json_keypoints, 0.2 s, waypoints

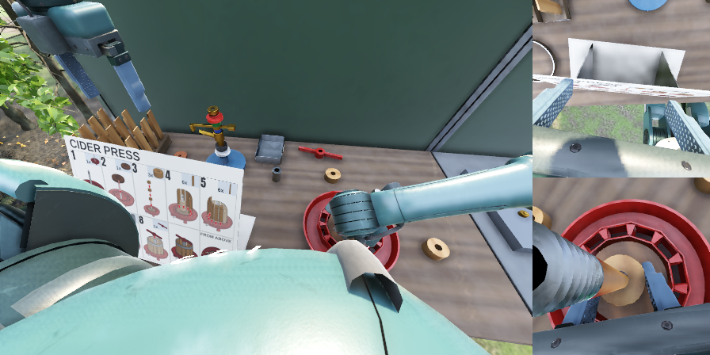R 390 -94 95, 49 -25 -83, -46 -89 -1, 49. L 302 391 368, 0 0 -100, 0 -100 0, 110. Base. Head 22 50. Camera 100 28 536, 59 24 -77, 37 -93 0
{"right": {"points": [331.0, -64.0, 195.1, 405.9, -63.5, 95.2, 373.7, -125.0, 94.8]}, "left": {"points": [301.9, 390.9, 488.2, 302.1, 325.9, 368.2, 301.9, 455.9, 368.2]}, "base": [0.0, 0.0, 0.000], "head": [0.379, 0.880]}

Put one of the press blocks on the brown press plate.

{"right": {"points": [331.0, -64.0, 195.1, 409.9, -56.0, 95.2, 369.8, -132.5, 94.8]}, "left": {"points": [302.0, 390.8, 488.4, 302.2, 325.8, 368.4, 302.0, 455.8, 368.4]}, "base": [-0.2, -0.1, 0.000], "head": [0.378, 0.878]}
